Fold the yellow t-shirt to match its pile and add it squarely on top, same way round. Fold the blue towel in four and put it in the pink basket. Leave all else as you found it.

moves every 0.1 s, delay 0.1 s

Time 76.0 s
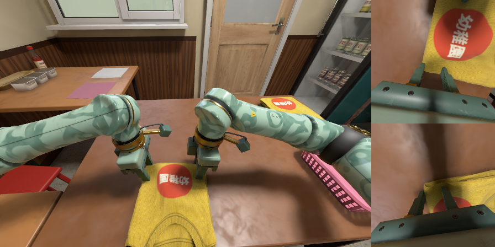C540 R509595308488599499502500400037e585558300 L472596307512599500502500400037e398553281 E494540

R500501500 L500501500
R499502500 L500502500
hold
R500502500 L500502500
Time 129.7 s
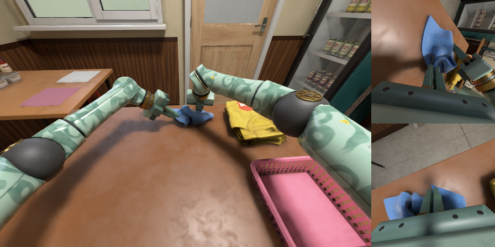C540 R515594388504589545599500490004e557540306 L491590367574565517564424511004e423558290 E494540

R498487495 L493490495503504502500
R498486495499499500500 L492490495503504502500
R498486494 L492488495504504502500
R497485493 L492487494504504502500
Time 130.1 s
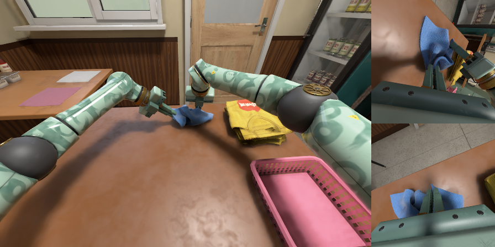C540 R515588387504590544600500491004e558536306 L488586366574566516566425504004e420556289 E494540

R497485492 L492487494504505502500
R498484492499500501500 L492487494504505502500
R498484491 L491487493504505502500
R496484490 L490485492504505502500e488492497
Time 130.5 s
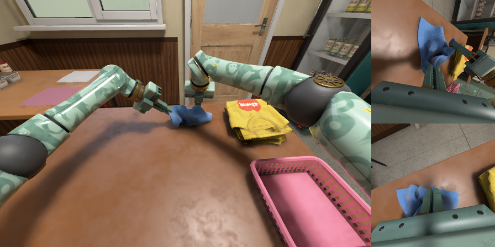C540 R513582383503590543600501491004e560532305 L484581363573567515568427495004e415554289 E494540

R496482489499499500500 L489484492506508503500e489490497
R497482488498499501500 L490484491508510503500
R497482487498499501500 L489484490510511504500
R496482485498499501500 L488482489510512505500
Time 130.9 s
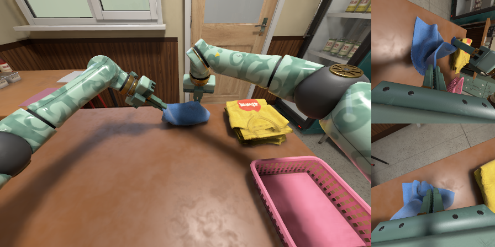C540 R512574379502591542600502492004e563527304 L479574360572568513569431479004e410551287 E494540

R496481483498499501500 L487481489510512505500
R497481483498499501500 L488481488510512504500
R496480482498499501500 L487481488510512504500
R495480481498499501500 L487480487509512505500
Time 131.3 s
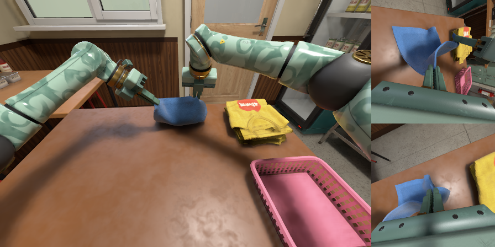C540 R510566372500592540600503493004e566521303 L473566355570571511568441456004e405547285 E494540

R496481482498499501500 L488480487509511505500
R497481482498499501500 L490480487510512505500
R497482482498499501500 L490482488510512505500
R497481483498499501500 L491482489510512504500
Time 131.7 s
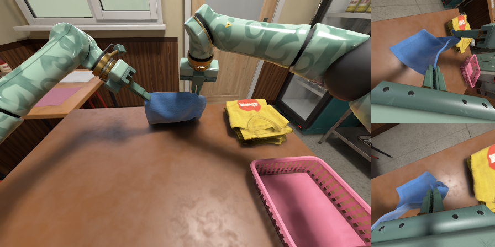C540 R508558364498593537600505495004e568516301 L468557350566574510562454437004e402543284 E494540

R498482484497499501500 L492482489509511504500
R497482484497498501500 L493483489509510504500
R498482485 L494483490508509504500
R498483486498499501500 L494483490507509503500
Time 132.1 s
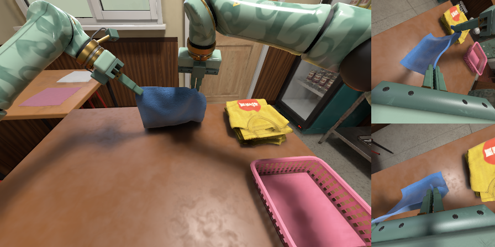C540 R507550357495594534600506497004e570511299 L465550346563577511553467422004e399540282 E494540

R498484486498499501500 L494484490507509503500
R498484487498499501500 L494485491508509504500
R498484487498499501500 L495485491508509504500
R498485487498499501500e500495498 L496485491507508503500
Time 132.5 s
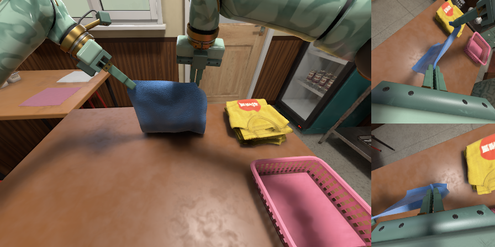C540 R506543351493595531600507498004e570507297 L462543342561578511543479412004e398536281 E494540

R498485488498499501500 L496486492506508503500
R499486488498499501500 L495487492507508503500
R499486489498499501500 L496487492507507503500
R499487489499499501500 L497487492506507503500
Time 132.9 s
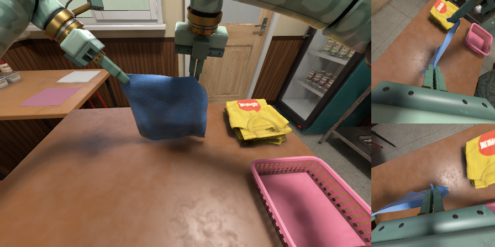C540 R505538346492596528600509499005e571505296 L460537339559580513533490406004e396534280 E494540

R500488490499499501500 L497488493506507503500
R500488491498499501500 L497490494506507503500
R500489492 L498490494505506503500
R500490492499499500500 L498490494505506503500
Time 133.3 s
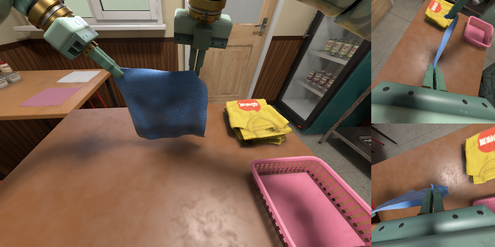C540 R505532342489596526599511501005e571502295 L459533337557581514523500403004e396531280 E494540

R500490492499499500500 L499491494505506502500
R500491493499499501500 L499492495504505502500
R501495496 L498495497
hold
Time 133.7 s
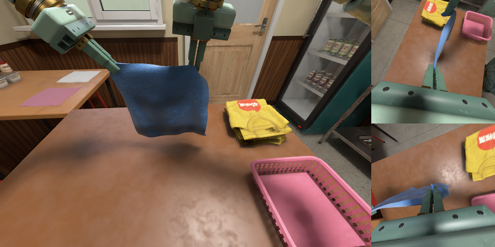C540 R504529339488596525599512502004e571500294 L459529335556582514516507401004e396529280 E494540

R501499499
hold
L500499499501500500500
hold
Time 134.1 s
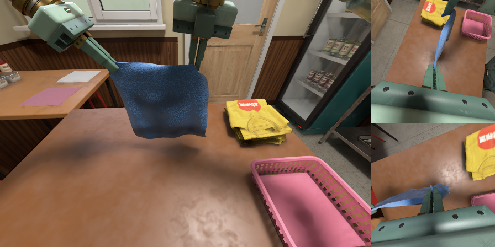C540 R504529339488596525599512502004e571500294 L458529335556582514515507401004e396530279 E494540

hold
hold
hold
hold
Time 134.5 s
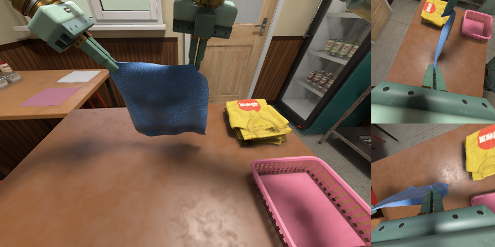C540 R504529339488596525599512502004e571500294 L459529334556581515515507401004e396530279 E494540

hold
hold
hold
hold
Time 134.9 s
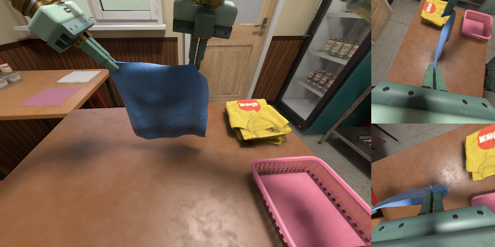C540 R504529339488596525599512502004e571500294 L459529334556581515515507401004e396530279 E494540

hold
hold
hold
hold
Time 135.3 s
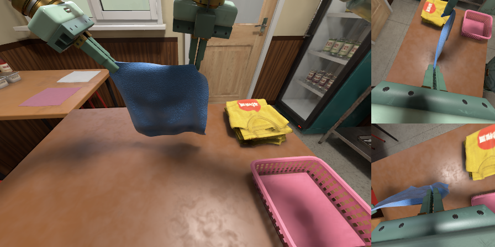C540 R504529339488596525599512502004e571500294 L459529334556581515515507401004e396530279 E494540

hold
hold
hold
hold
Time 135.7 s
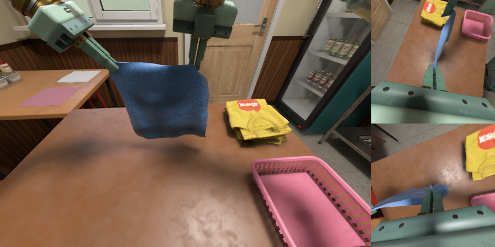C540 R504529339488596525599512502004e571500294 L459529334556581515515507401004e396530279 E494540

hold
hold
hold
hold
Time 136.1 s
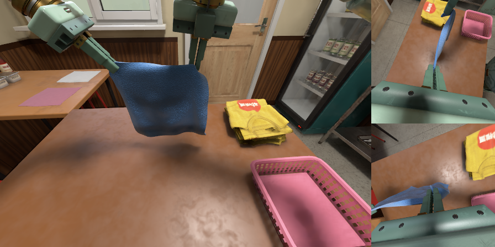C540 R504529339488596525599512502004e571500294 L459529334556581515515507401004e396530279 E494540

hold
hold
hold
hold
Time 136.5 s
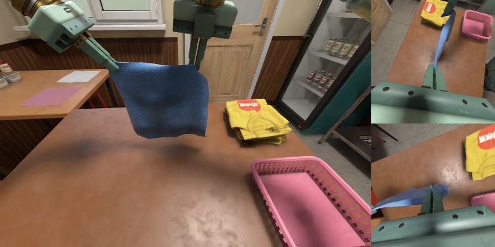C540 R504529339488596525599512502004e571500294 L459529334556581515515507401004e396530279 E494540

hold
hold
hold
hold
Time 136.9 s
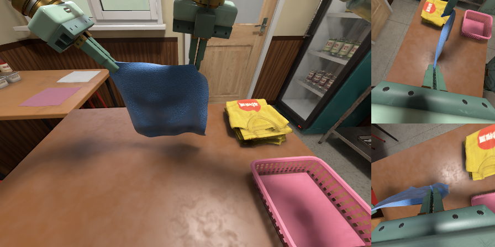C540 R504529339488596525599512502004e571500294 L459529334556581515515507401004e396530279 E494540

hold
hold
hold
hold
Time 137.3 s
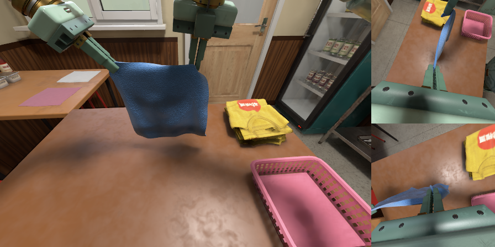C540 R504529339488596525599512502004e571500294 L459529334556581515515507401004e396530279 E494540

hold
hold
hold
hold
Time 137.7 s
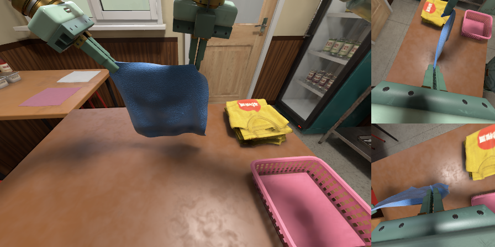C540 R504529339488596525599512502004e571500294 L459529334556581515515507401004e396530279 E494540

hold
hold
hold
R500504500499500499500 L500504499
R500508499 L500508499499500501500
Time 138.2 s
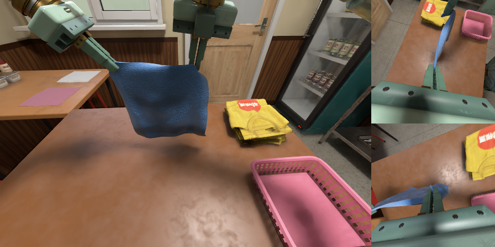C540 R504529339488596524599512502004e571500294 L459529334556581515515507401004e396530279 E494540

R500511498 L500511498
R500511497 L502512497
R500511496499499500500 L502512495
R500511495 L501511494
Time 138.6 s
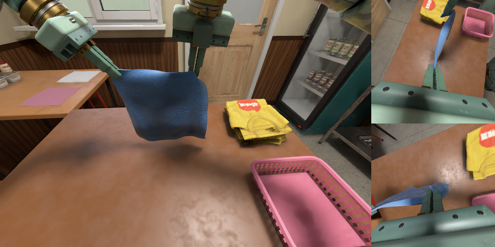C540 R504534339489597523599511502004e572503295 L459534334555582514515507401004e394534279 E494540

R500512494 L501512494499501501500
R500512493499500500500 L502512493
R500511492 L502512491
R501511491 L501511490
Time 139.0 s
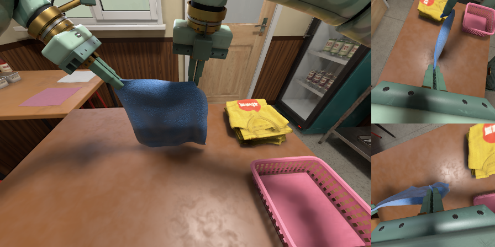C540 R504539336489597522599511502004e574506296 L460540331555583513515506401004e392537277 E494540

R501511488499499499500 L501511487499501501500
R502510485 L502510485
R502509482499500500500 L502510482499501501500
R502509480499500500500 L502510480
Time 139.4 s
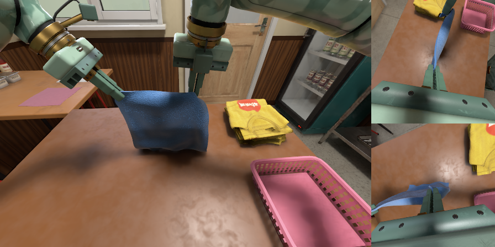C540 R504544331489597521599510503004e578508296 L460545325554583512514505401004e389540275 E494540

R502510479 L502510479499501501500
R503511478498499500500 L502511478
R503511479 L503512479499501501500
R502511480e505509502 L503512479
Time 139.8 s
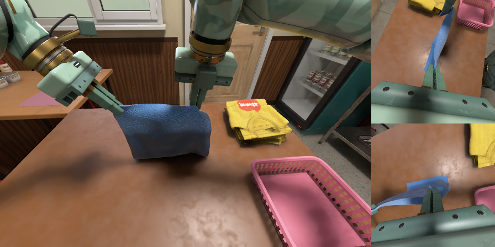C540 R505549322489598519599511503004e581510297 L461549317553584511514505401004e385543271 E494540

R502512480499500499500 L502512480499501501500
R502512480498499499500 L501512481
R502513480 L502513480499501501500
R503513480 L502513480
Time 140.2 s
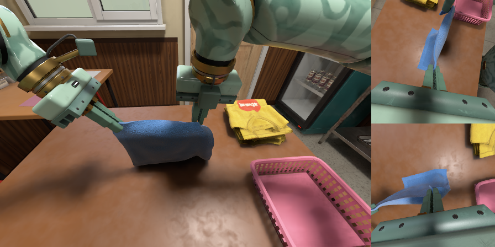C540 R506555314490598518599510504004e583514298 L462555308552585510513504401004e381546267 E494540

R503513480499500500500 L502513480499501501500
R502513481498500500500 L502513481e495510493
R502513482 L502514482
R502514483 L502514483499501500500
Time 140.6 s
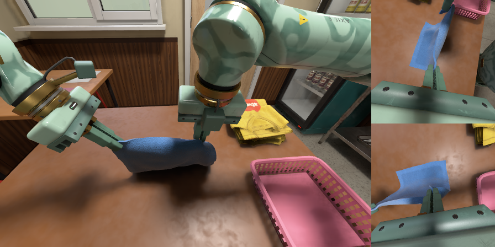C540 R507561306490598516599510504004e585518298 L463561300551585509513503401004e379550264 E494540

R502514483499499500500 L502514483499501501500
R502513484 L502514483499501501500
R502514484498500499500 L501514484
R502514484 L501514485499501501500
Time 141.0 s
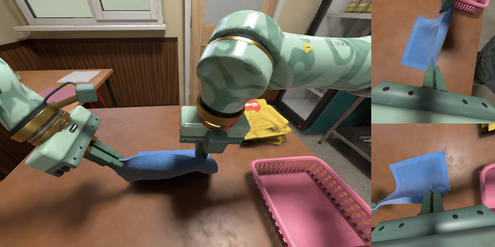C540 R508567299490598515599510505004e585521299 L464568293551586508512502401004e376553260 E494540

R501514486 L502514486
R502514487499499500500 L502514486
R501513487 L501513487
R501512488 L501512488499501501500
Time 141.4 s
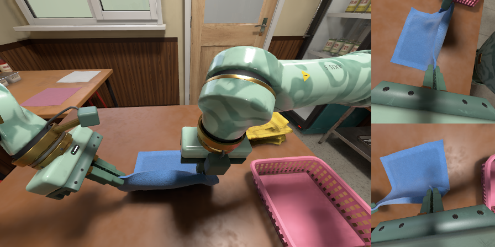C540 R508574293490599513599509505004e585525300 L464574287550586507512502401004e375556257 E494540

R501511490 L501512490
R502510491499499500500 L501511491
R501506493 L500506494
hold
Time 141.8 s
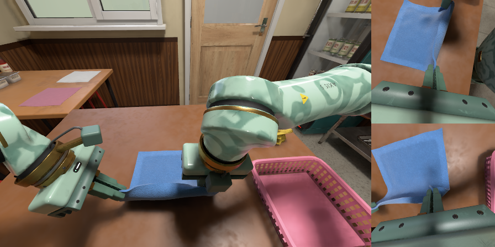C540 R509578289490599512599509505004e584527301 L465579283549587506511501401004e374558255 E494540

hold
hold
R500498502500502499500 L500497502
R500496504501504499500 L500495505499501500500
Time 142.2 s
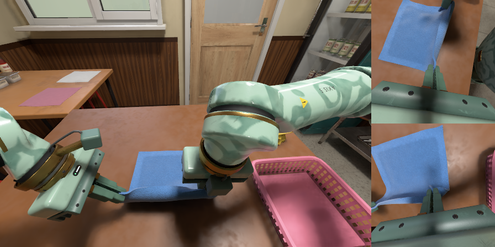C540 R509578289491599512600509504004e584527301 L465579283549587506511501401004e375558255 E494540

R500495505501506499500 L500494507498501500500
R501495505501506499500 L500493507498501500500
R501495506501506499500 L500494508
R500495507501506499500 L500495509499501500500
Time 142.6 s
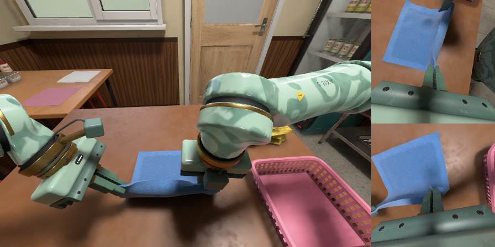C540 R509577291493599515600507496004e583525301 L465577287549587503510498400004e376557258 E494540

R500497508501507499500 L500496510498501500500
R500498509501507499500 L499498511498501500500
R501498510501508499500 L499499513498501501500
R501499511501508498500 L500499513498500501500
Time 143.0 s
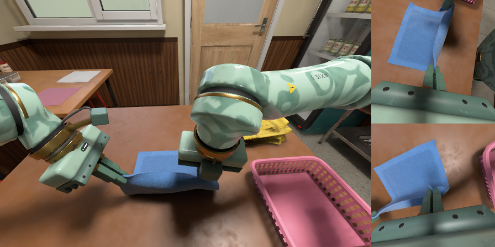C540 R509576295497599516599506485004e582524301 L464576292549587499508495400004e378556261 E494540

R501500512502508498500 L500499514498500500500
R501499512502508499500 L499500514498501500500
R501499512501508499500 L499499514498501500500
R501500513501508498500e497502502 L499499514498501500500
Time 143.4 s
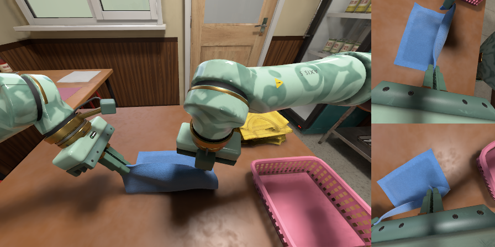C540 R510576301501598518596504473004e581522301 L464576298549587496507491401004e380556264 E494540

R501502513502508498500 L499502515498501500500
R501505513502508499500 L499506514497501500500
R502507513501508499500 L500508513498501501500
R502510512501508498500 L500510513498501501500
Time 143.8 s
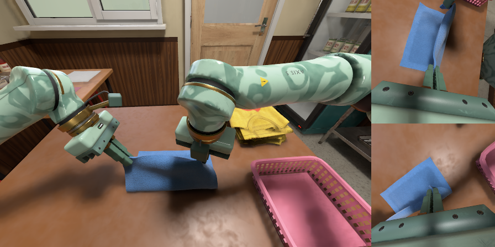C540 R510577307506598519592502461004e579524301 L464578304549587492506487401004e383556267 E494540

R501512512501508498500 L500511513498501500500
R501512512501508499500 L499512513498501500500
R501511512502508499500 L499511512498501500500
R501510512502507499500 L500511511498500500500
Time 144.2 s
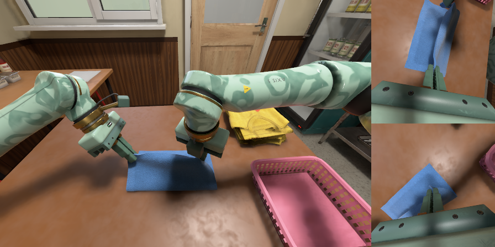C540 R511583312510597520587501450004e577526302 L464583310548587488504484401004e386559270 E494540

R501511511501507499500 L500511511498500501500
R501511510501507499500 L500511510498501501500
R501511509501506499500 L499510510
R501511509501505499500 L499510509499501500500e507509503
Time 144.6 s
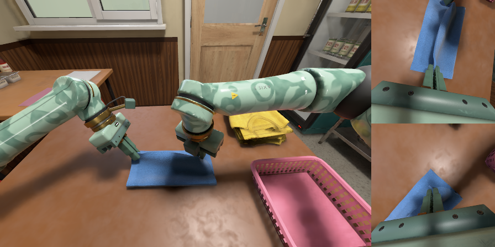C540 R511588317514597520581500442004e575528303 L463588315548587485504481402004e389561272 E494540

R501511508501505499500 L500510508
R501510506501505499500 L500509506499500500500
R501505503 L499505503499500500500
hold
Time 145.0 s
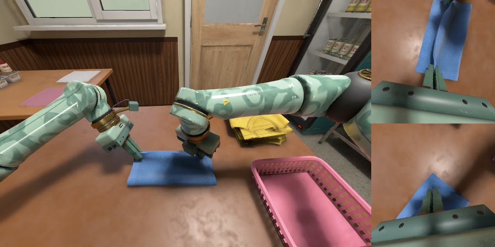C540 R511592320517597520577500437004e574531304 L463592318548586483503479402004e392564273 E494540

L500499500
hold
R500500500
R500500502 L500499502
R500500503 L500499504
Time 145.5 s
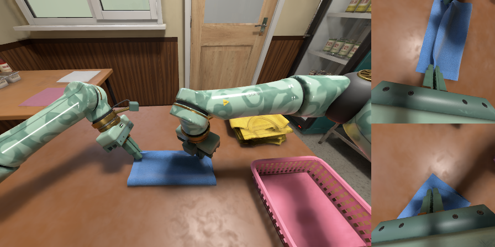C540 R511592321517596520577500437004e574531304 L463592318548586483503479402004e392564273 E494540

R500501503 L500499505
R501501503 L500500504
hold
R500500500
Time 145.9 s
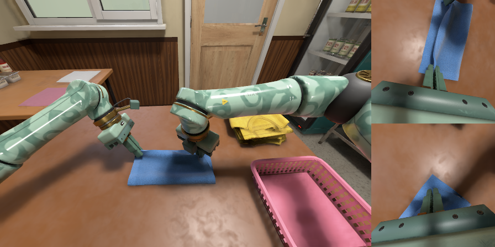C540 R512593322517597520578500437004e574531304 L463592320548586483503479402004e393563274 E494540

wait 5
L500499499
hold
hold
R501499500500500500511 L500498499500500500510
R501499500500500500524 L500498499500500500524
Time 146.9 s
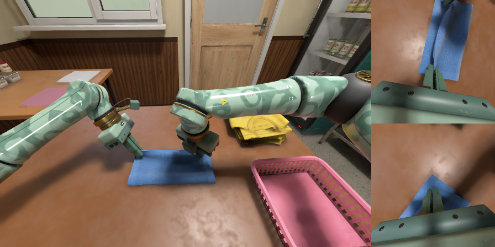C540 R512593322517597520578500437008e574531304 L463592320548586484503479402012e393563274 E494540

R500498499 L500497501
R500497499500500500511 L499496503500500500508
R500495500 L497494504
R501493501500500500505 L494492505500500500504
